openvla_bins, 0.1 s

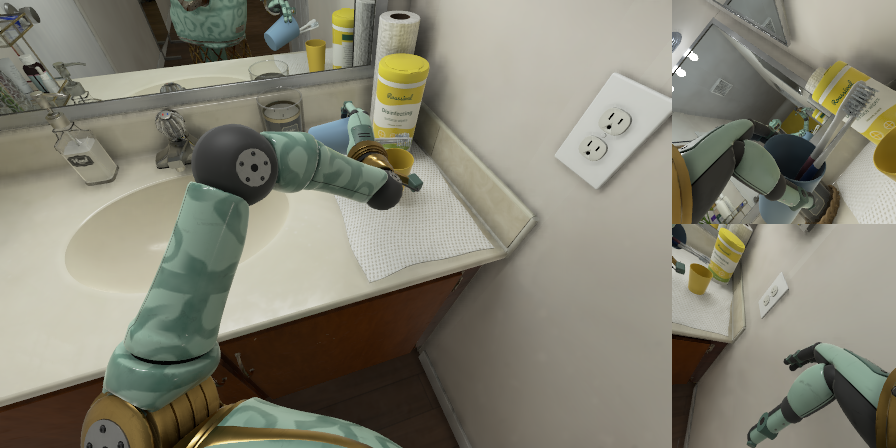R 363 69 179, 0 63 77, 47 -68 56, 81, tips 13 -10 103, 18 89 104, 3 90 105. L 29 -171 559, -22 -16 96, 11 98 18, 65, tips 12 1 105, 18 -77 106, 3 -77 106. Camera 1294, 0 -63 -77

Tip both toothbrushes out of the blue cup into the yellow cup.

128 128 128 128 128 128 255 128 128 128 128 128 128 128 128 128 127 118 135 142 125 141 160 128 128 128 128 128 128 128 128 128
